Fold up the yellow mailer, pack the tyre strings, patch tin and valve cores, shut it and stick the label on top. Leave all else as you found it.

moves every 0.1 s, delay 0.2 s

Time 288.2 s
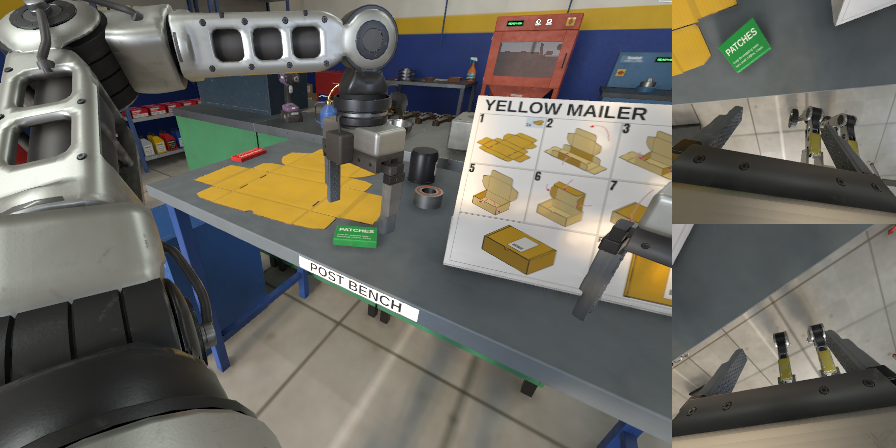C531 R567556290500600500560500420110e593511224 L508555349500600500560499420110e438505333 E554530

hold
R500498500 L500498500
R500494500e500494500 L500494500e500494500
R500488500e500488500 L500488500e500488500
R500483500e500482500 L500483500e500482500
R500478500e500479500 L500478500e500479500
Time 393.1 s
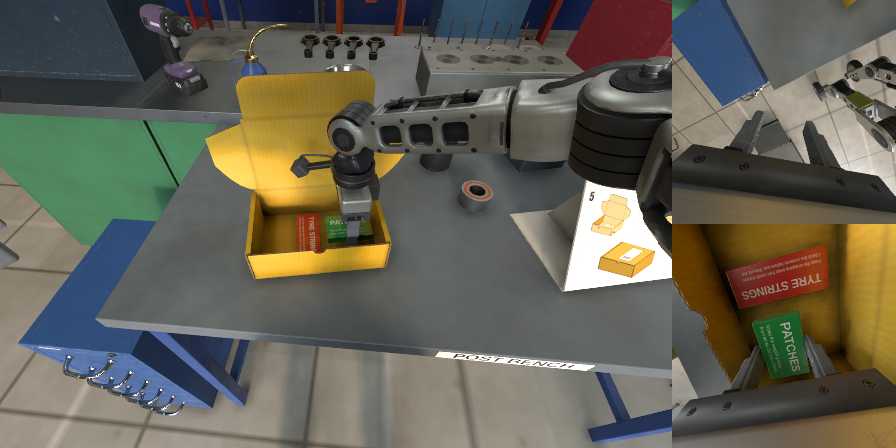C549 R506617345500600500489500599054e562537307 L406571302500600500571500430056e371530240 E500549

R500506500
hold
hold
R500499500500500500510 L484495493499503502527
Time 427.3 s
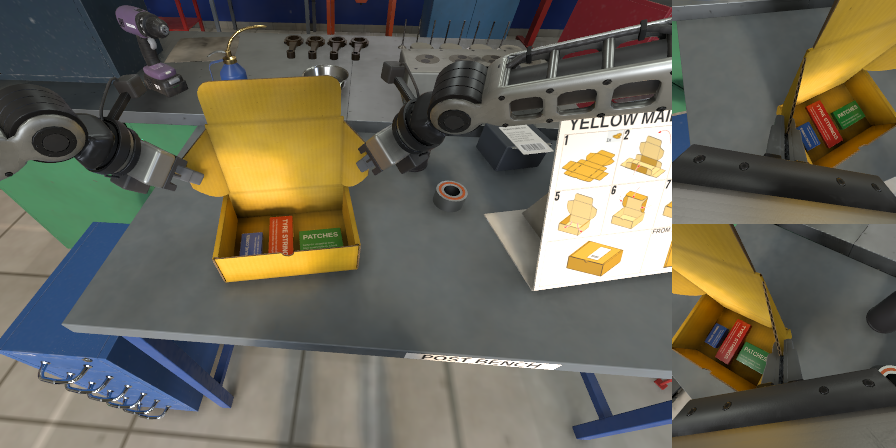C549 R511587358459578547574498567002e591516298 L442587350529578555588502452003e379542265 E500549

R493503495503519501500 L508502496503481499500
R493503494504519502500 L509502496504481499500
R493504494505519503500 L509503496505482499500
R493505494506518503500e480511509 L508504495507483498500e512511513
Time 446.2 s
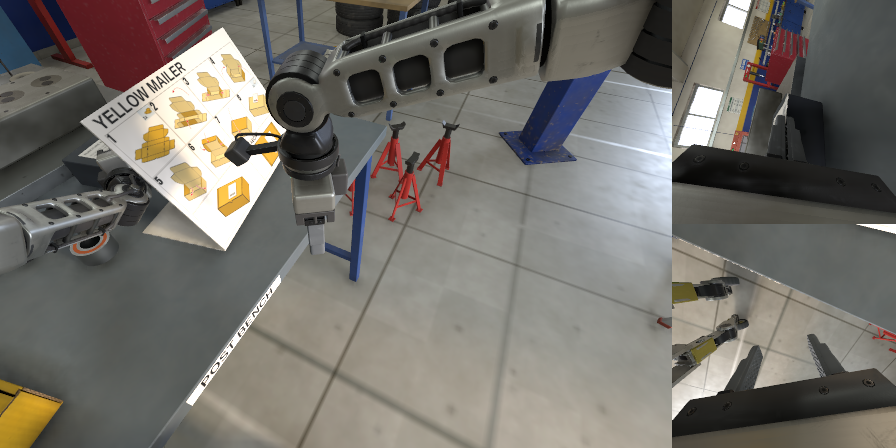C549 R492592324500600502485498599063e558513306 L380607396455511588511599493001e403561287 E500549

L499475495500501502500
L498465489500500502500
L497460483500500502500
L494460476e467472475
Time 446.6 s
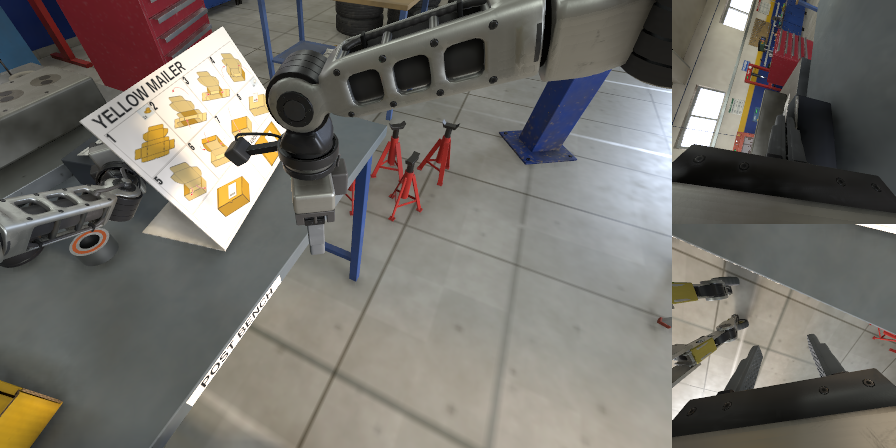C549 R492592324500600502485498599063e558513305 L380600394455510589510599493000e399558284 E500549

L493461470e468472471
L494465469
L495473475
L497485486
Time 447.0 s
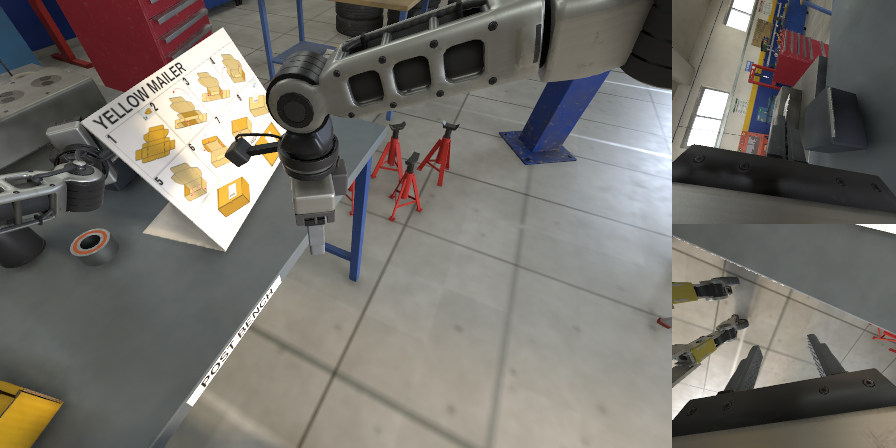C549 R492592324500600502485498599063e558513306 L378584383455510589508599493000e385547274 E500549

L498495496
hold
hold
hold
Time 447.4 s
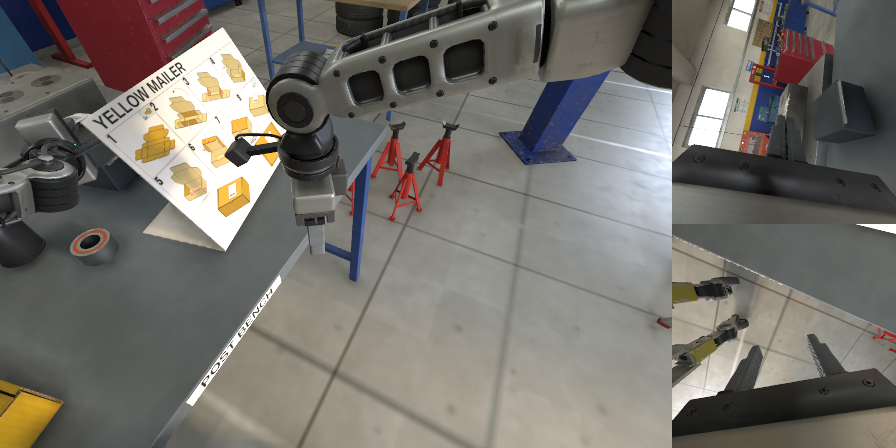C549 R492592324500600502485498599063e558513306 L377578378455510589508599493000e380543266 E500549

hold
hold
hold
hold
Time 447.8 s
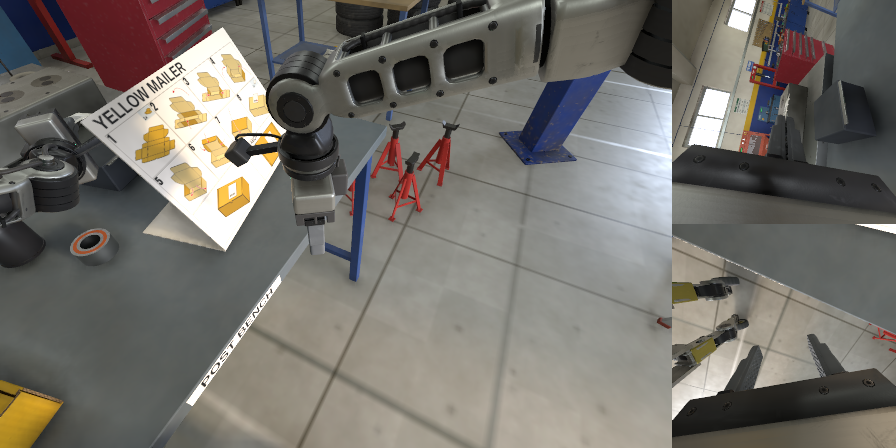C549 R492592324500600502485498599063e558513306 L377578378455510589508599493000e380543267 E500549

B500500502
B500500507
B500500515
B500500524
R499500500 L499501499 B500500532
B500500539
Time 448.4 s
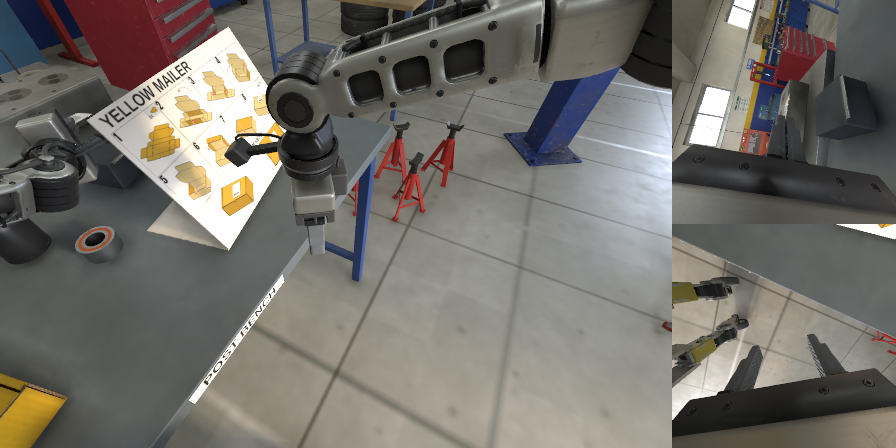C549 R492592324500600502485498599063e558513306 L377578378455510589508599493000e380543267 E500549

L499500499 B500500546
B500500553
L499500500 B500500559
R499500500 L499500500 B500500565
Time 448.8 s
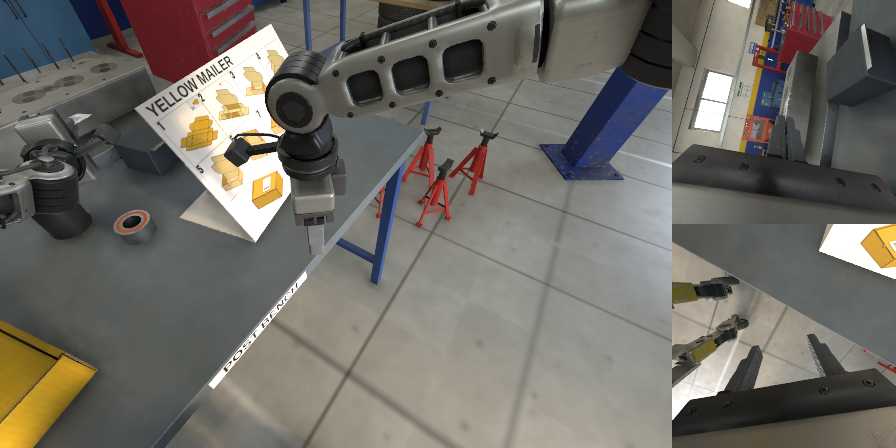C549 R492592324500600502485498599063e558513306 L377578378455510589508599493000e380543266 E500549

B500500570
B500500574
B500500577
B500500580
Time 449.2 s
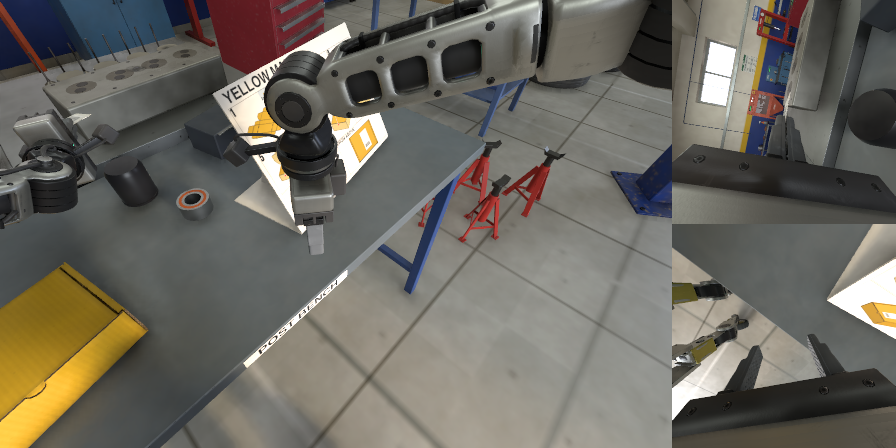C549 R492592324500600502485498599063e558514306 L376578377455510589508599493000e380543266 E500549

L499500499 B500500582
B500500584
B500500584
B500500584
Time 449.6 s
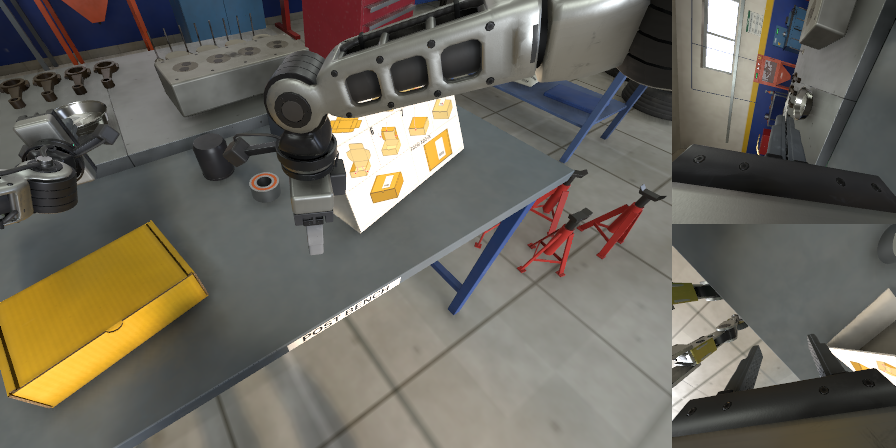C549 R492592324500600502485498599063e558514306 L376578377455510589508599493000e380543266 E500549

B500500582
L500500500500499501500 B500500580
B500500578
L501500500500500500500 B500500574
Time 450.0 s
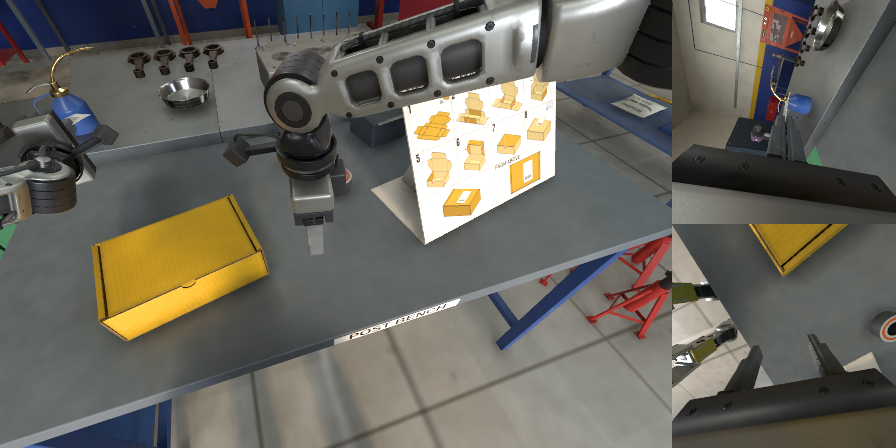C549 R492592324500600502485498599063e558514306 L376578377455510589508599493000e380543266 E500549

B500500570
B500500565
B500500559
L501500501 B500500553
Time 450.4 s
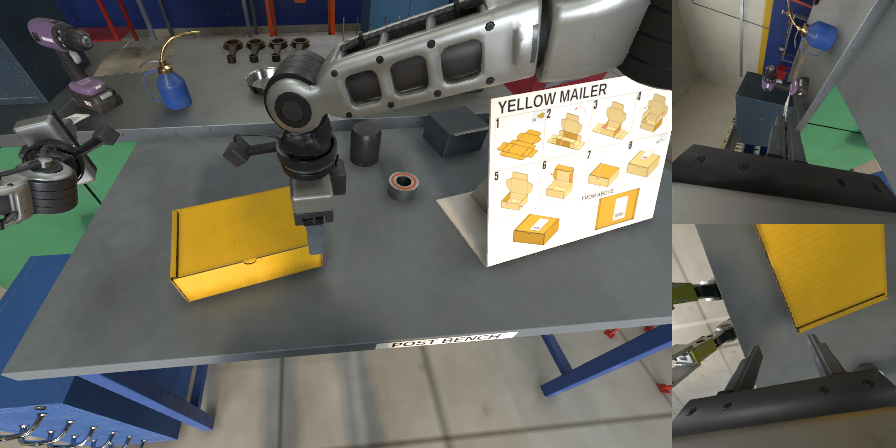C549 R492592324500600502485498599063e558514306 L376578377455510589508599493000e380543266 E500549

B500500546
B500500539
R501500500 B500500532
L501500501 B500500524
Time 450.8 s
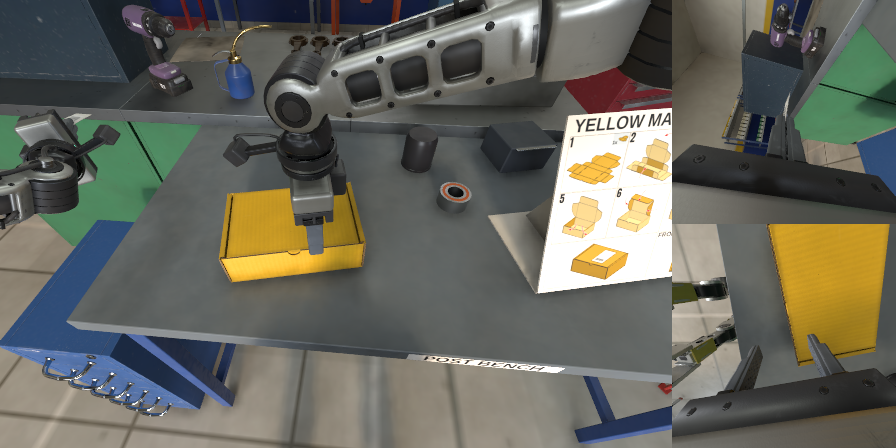C549 R492592324500600502485498599063e558514306 L376578377455510589508599493000e380543266 E500549

B500500516
R501500500 L502500501 B500500507
hold
hold
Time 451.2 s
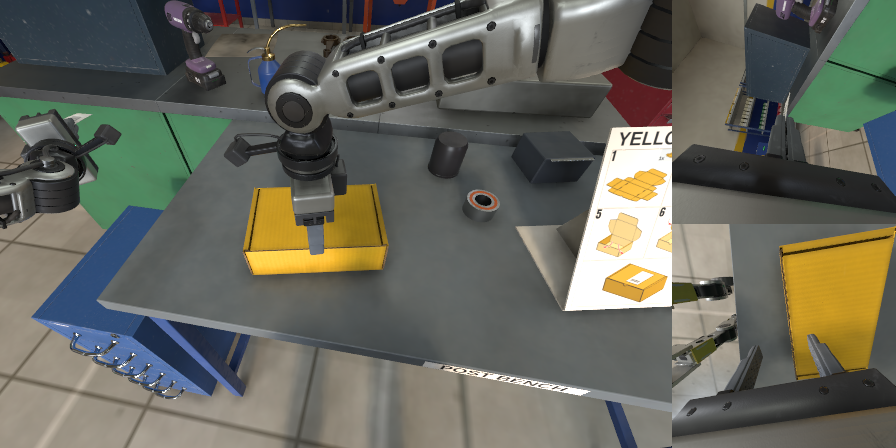C549 R492592324500600502485498599063e558513306 L377578378455510589508599493000e380543267 E500549

hold
L499500500
hold
hold
R510500512500501500460 L515502492500505500500
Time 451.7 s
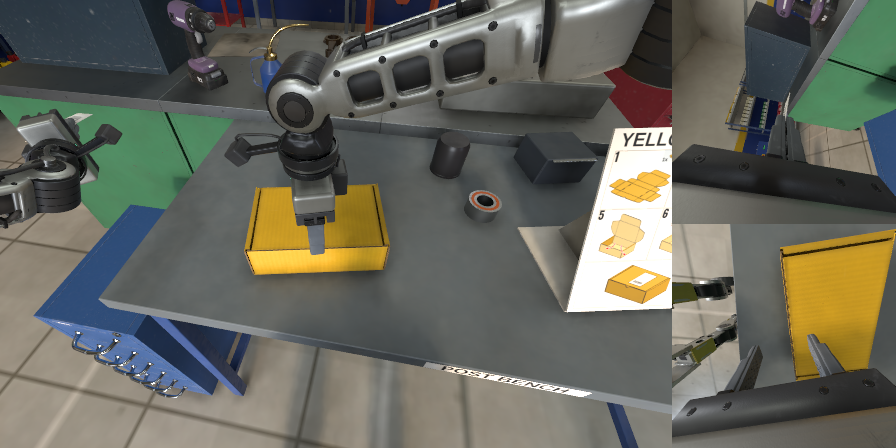C549 R492592324500600502485498599063e558513306 L377578378455510589508599493000e380543267 E500549

R520500524500502500460 L531504484500510500500
R529500533500503500466 L543505478501513500500
R532501536500504500500 L548505475501514500500
R533501539500504500500e514504499 L549506474501515500500
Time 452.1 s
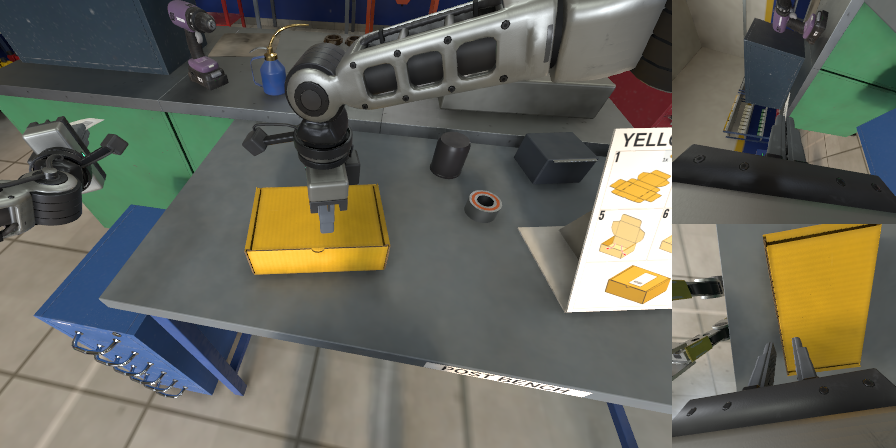C549 R498592331500600502487498599018e561514306 L385579373463510592507599493000e379543264 E500549

R532500538500503500500 L550506474501516500500
R527500533500503500500 L550506474501516500500
R521501525500503500500 L550506473501516500500e498500494
R512500514 L550506473501516500500e499500497
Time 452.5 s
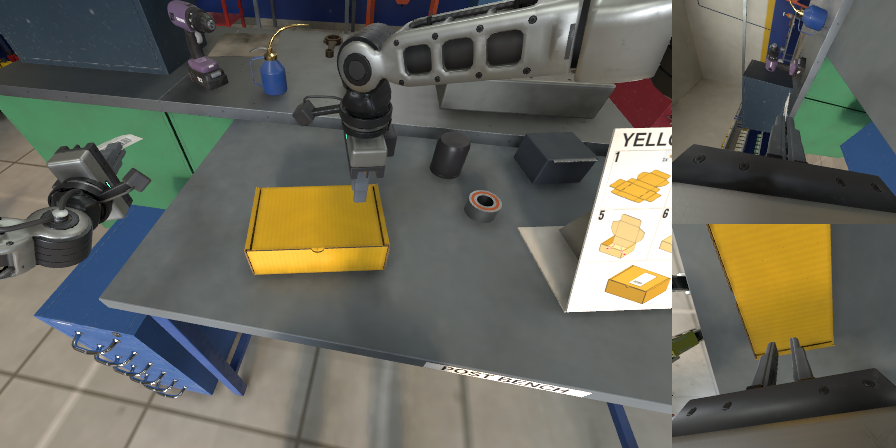C549 R511593347500600502492498600018e567517306 L407582362485508598506600492000e376543258 E500549

L550506474501516499500
L551507475501516499500
L552507476501516500500
R500500501 L553507478501516500500
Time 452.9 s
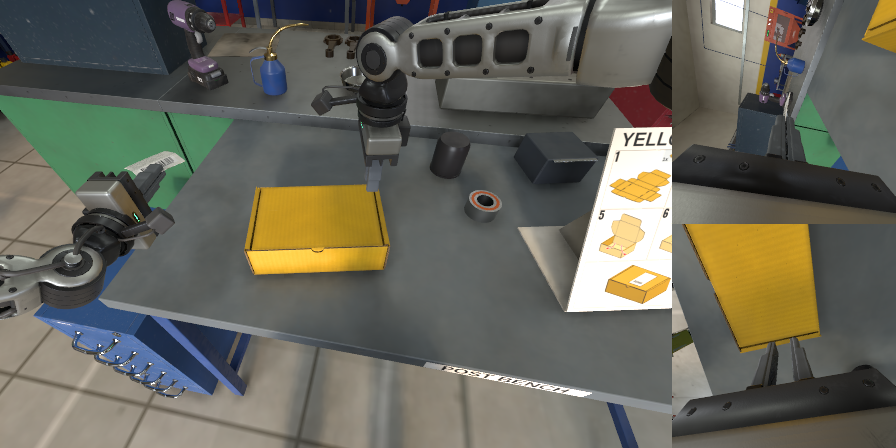C549 R516593352499600502494498600018e569519306 L428584351508507599505600493000e376544256 E500549

L554507479501517500500
L555508481501518500500e508509515
L555508483501518500500e511510519
L555509486500517500500e514512521
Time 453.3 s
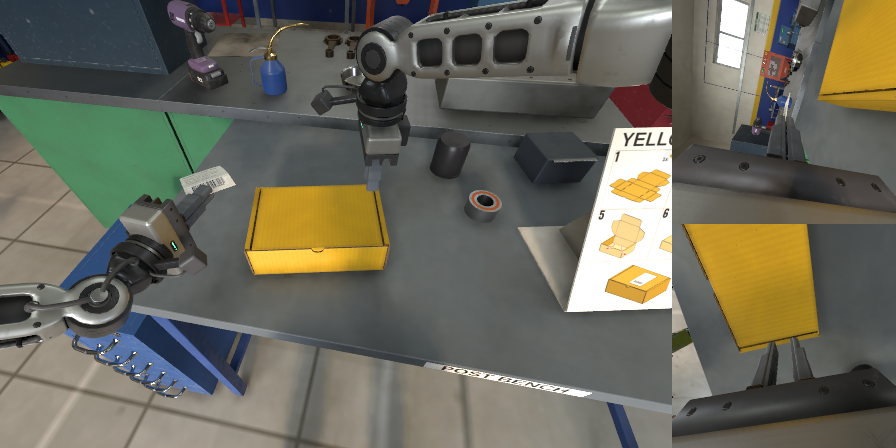C549 R516593352500600502494498600018e569519306 L451587341532505595503600493000e378548259 E500549

L556510488500518500500e517515522
L556510492501518500500e520514525
L555510497501518500500
L550509502501517500500
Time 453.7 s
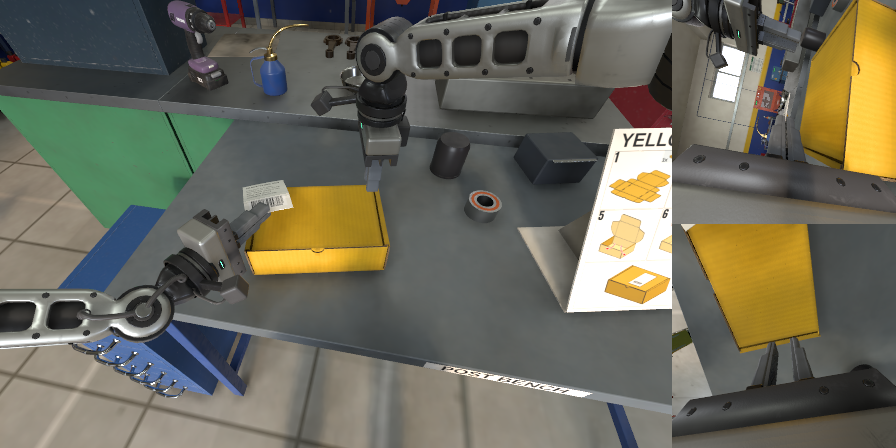C549 R516593352500600502494498600018e569519306 L475591335555505583501600494000e383554268 E500549

L541509504500514500500
L523506503500508500500
L508502500
hold
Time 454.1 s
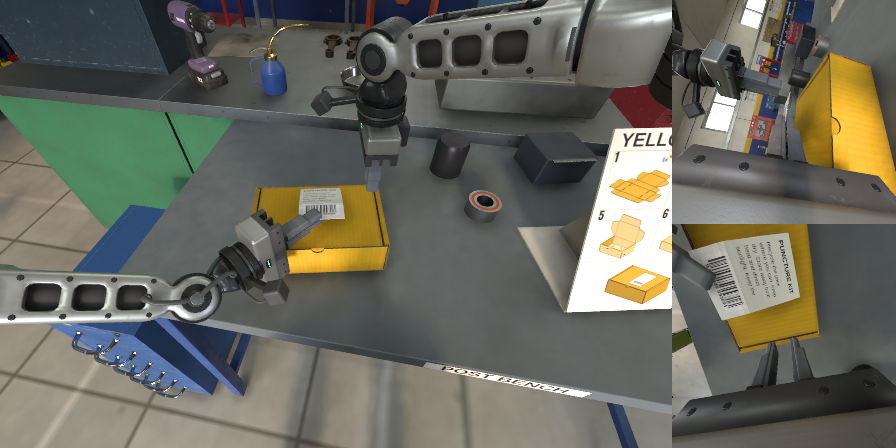C549 R515593352500600502494498600018e569519306 L495595336572503569500600495000e393559278 E500549

hold
L499507501497500500500
R498500500 L499515501495500500500e503501503
R485501501 L500518500494500499500
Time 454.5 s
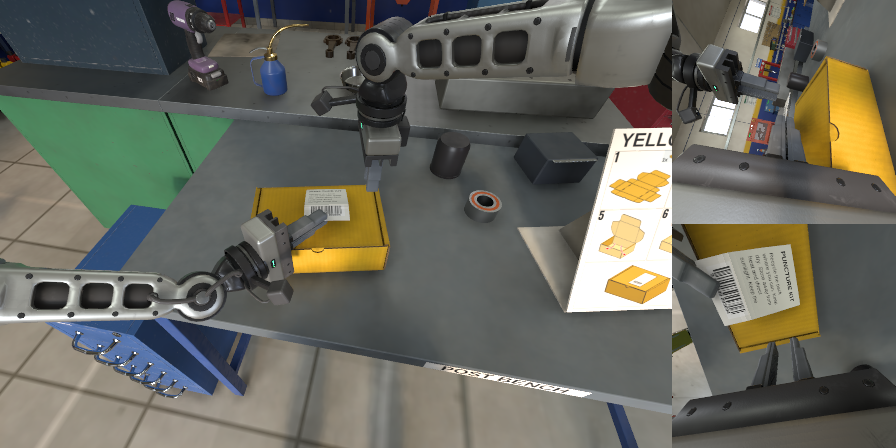C549 R515593352500600502494498600018e569519306 L496596336573504568500600495000e394560279 E500549

R470502503 L500515500495500499500
R459504504 L500510499496500500500
R457506504
R468516503e465514501 L500500500
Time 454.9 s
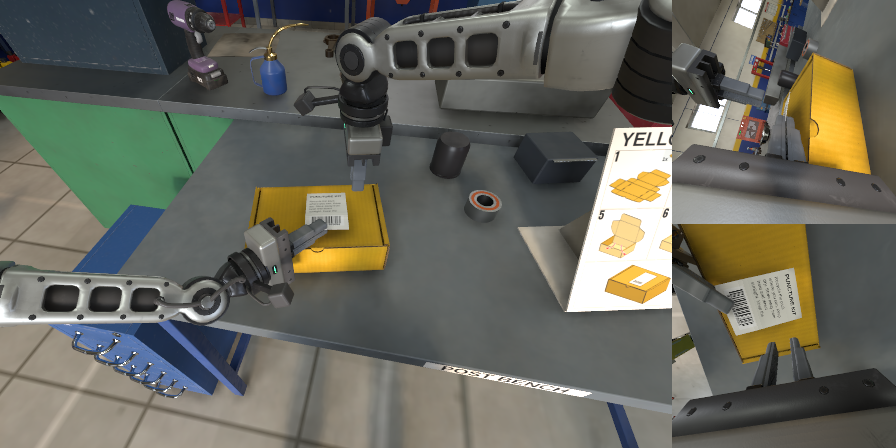C549 R507593353500600502495498600018e563520307 L495602336573508568501599487000e396561279 E500549

R482525502e479515499
R494529501e490517500
R498527500e496516500
R500521501e497511499
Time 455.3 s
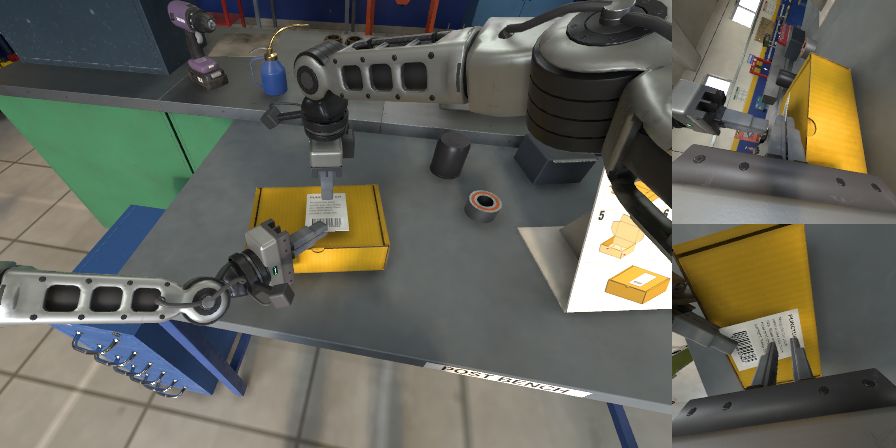C549 R495601354500600501494498600018e549527307 L496603336573509568501599486000e396561279 E500549

R500514500
R501511500
hold
hold
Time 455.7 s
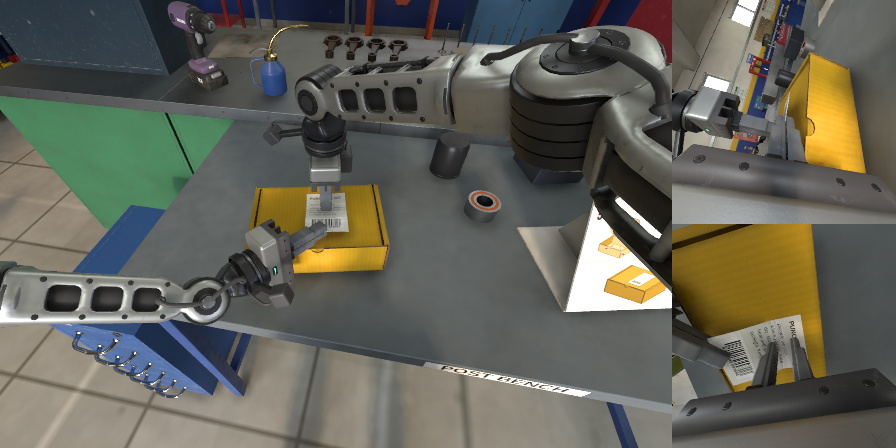C549 R495607354499600502495498600019e547531308 L495603336573510568500599485000e396561280 E500549

L500498501501500500512
hold
L500499501501500500500
hold
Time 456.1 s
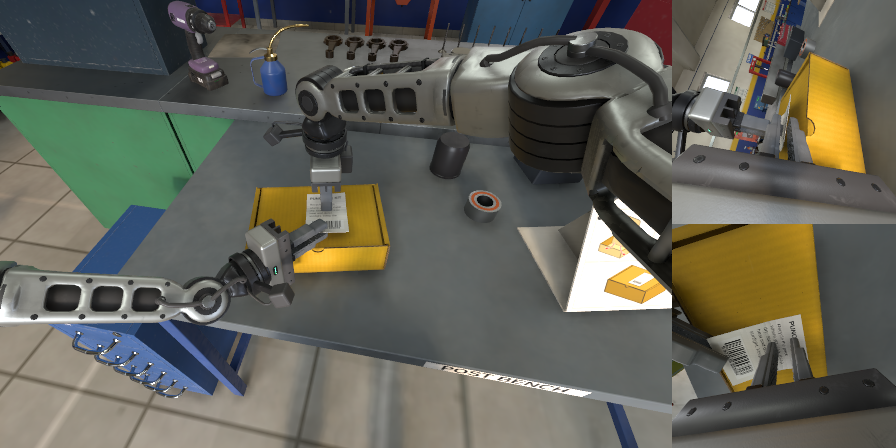C549 R495607354499600501495499600018e547532307 L496603336573510568501599486013e396561280 E500549

L498501500
L492500494
L484499487
L477496484
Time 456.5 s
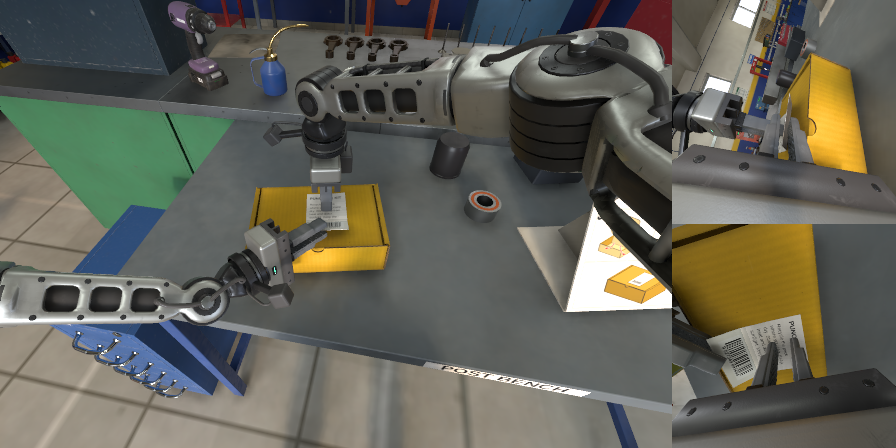C549 R495607354499600502495498600018e547532308 L495603336573509568501599486013e396561280 E500549

R500507500 L471492485
R500497500 L464486488
R500487498 L458481492e472472471
R501480489 L456478493
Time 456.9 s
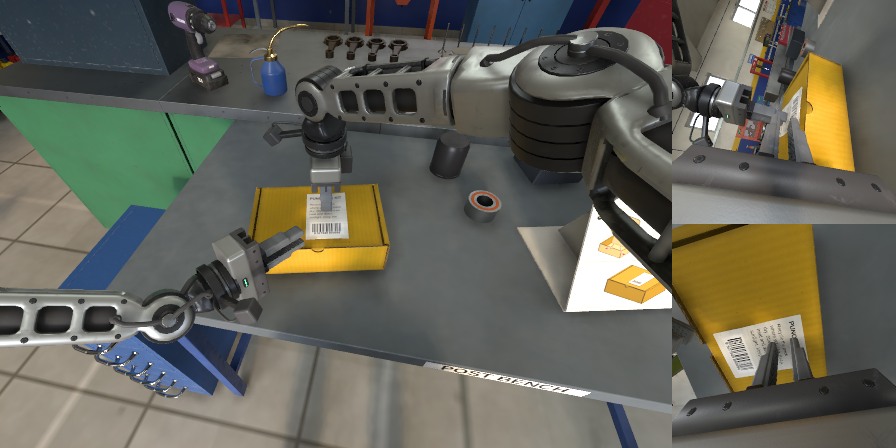C549 R495607354500600502495498600018e547531307 L484600329573509568500599486013e388558272 E500549

R502482477 L457477492
R502494469 L463481493
R502506467e517488499 L470486496
R501515479 L483492498
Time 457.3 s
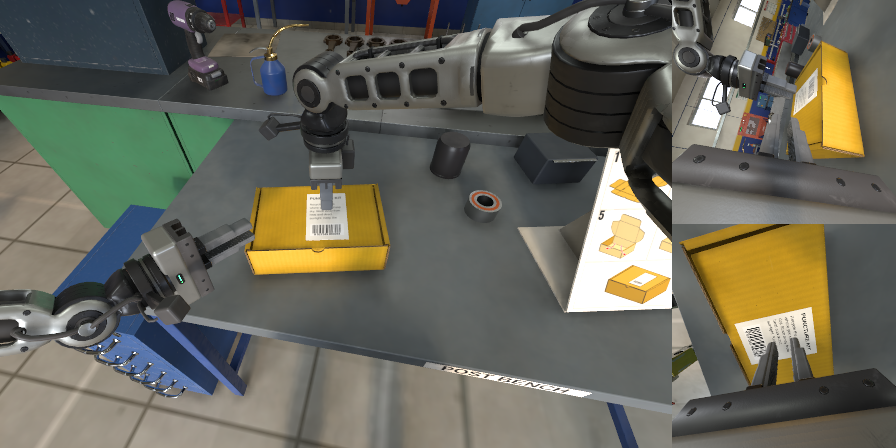C549 R496601348499600502495498600018e552526308 L465591326573509568500599486013e376546258 E500549

R500519492
R500518499
R500513501
R500508501
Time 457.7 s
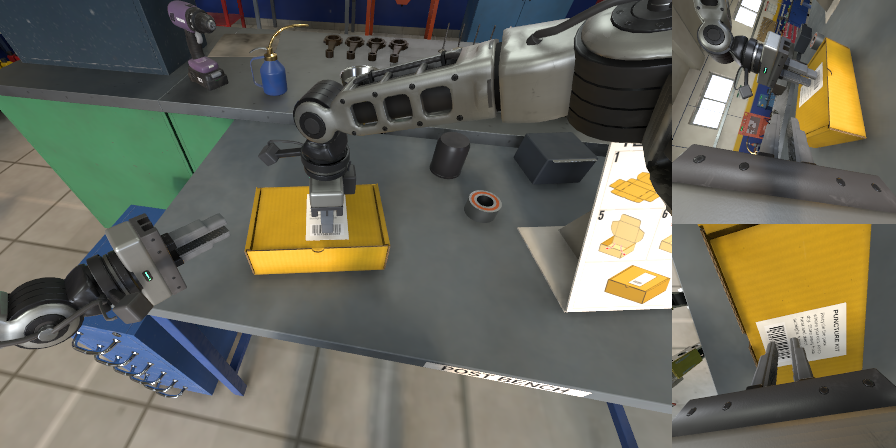C549 R496607340500600502495498600018e556525307 L459588324573509568500599486013e373541250 E500549

R500506500
R500498500
R500489500
R500488500
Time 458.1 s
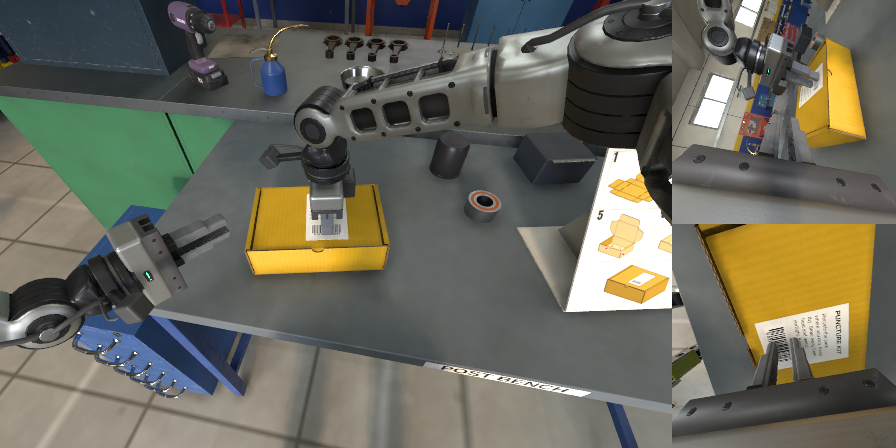C549 R496608340500600502495498600018e555526308 L460588325573509568501599486013e373541250 E500549

R500494500
hold
hold
R502484499500500500532 L500500500500500500538
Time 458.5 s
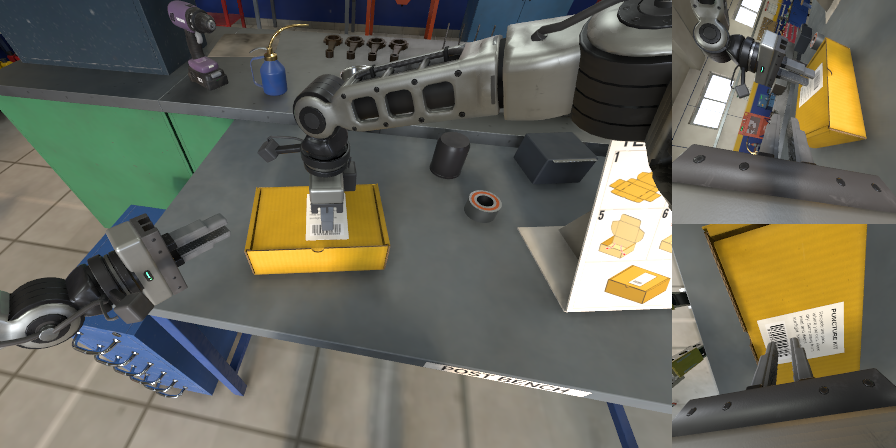C549 R496605340500600502495498600018e556524307 L460588325573509568501599486013e373541250 E500549

R506469498e510479497
R519467495e522474495 L500500500
R533475491
R543481489
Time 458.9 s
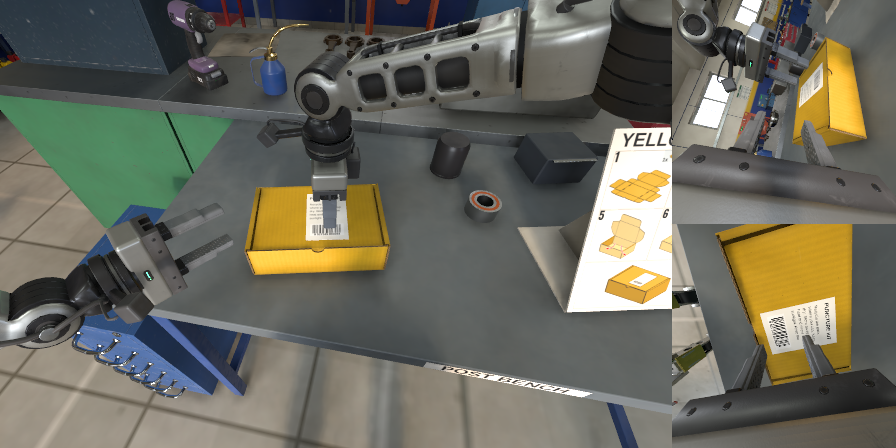C549 R498596340499600502494498600050e558520307 L460588325573509568501599486051e373541250 E500549

R546485488
R546487487e543487484
R545488487
R539489489
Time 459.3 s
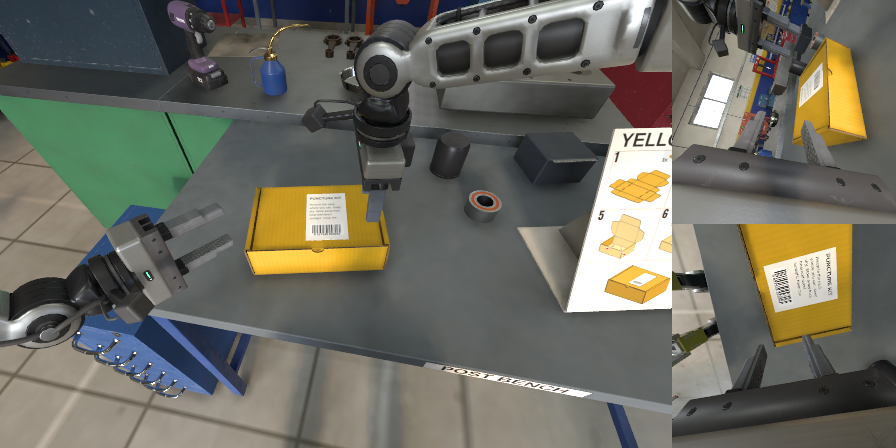C549 R516588335499600502495498600050e576513303 L460588325573509568501599486051e373541250 E500549

R530492492
R517496495
hold
hold
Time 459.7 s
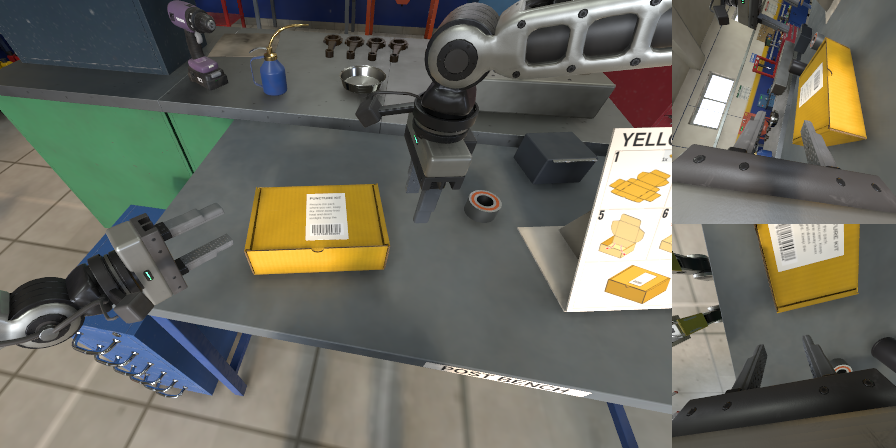C549 R531584331499600502495498600050e591509295 L460588325573509568501599486051e373541250 E500549

hold
hold
hold
hold
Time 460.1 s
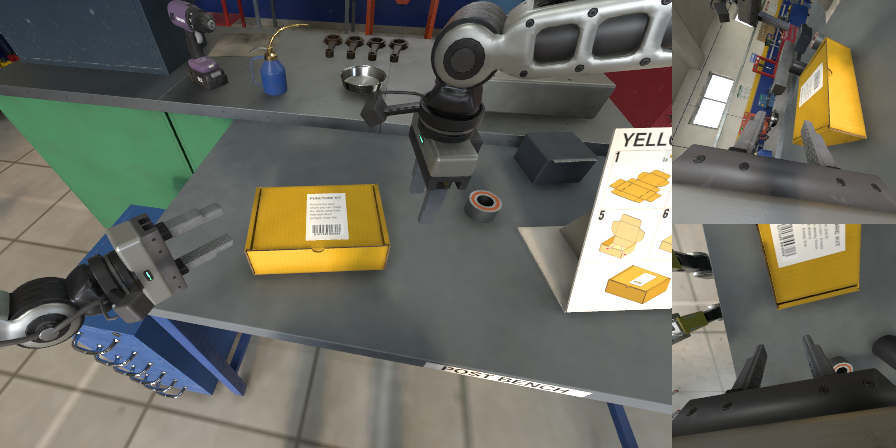C549 R532584331500600502495498600050e592509295 L460588325573509568501599486051e373541250 E500549

hold
hold
hold
hold
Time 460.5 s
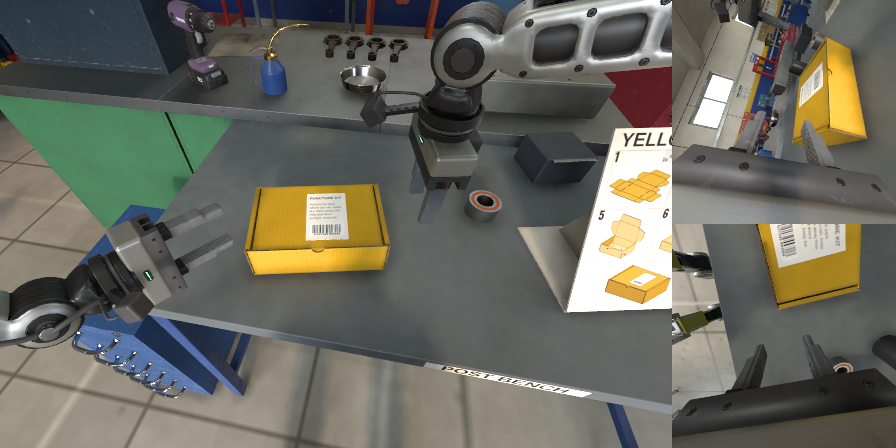C549 R532584331500600502495498600050e592509295 L460588325573509568501599486051e373541250 E500549

hold
hold
hold
hold
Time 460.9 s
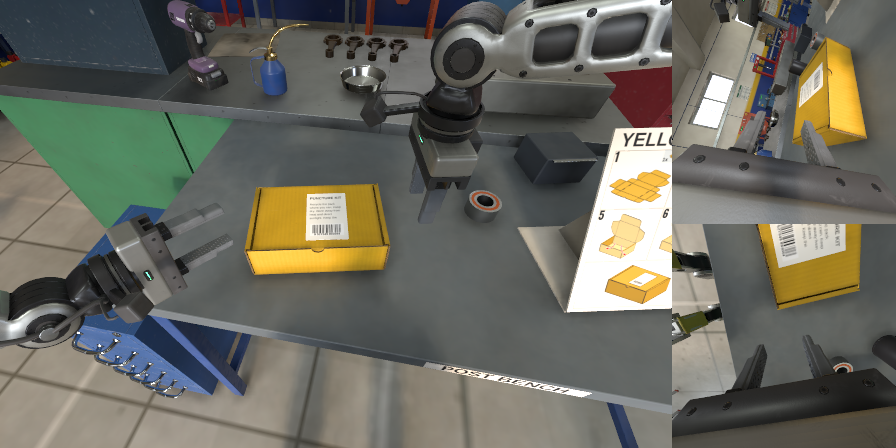C549 R532584331500600502495498600050e592509295 L460588325573509568501599486051e373541250 E500549

done
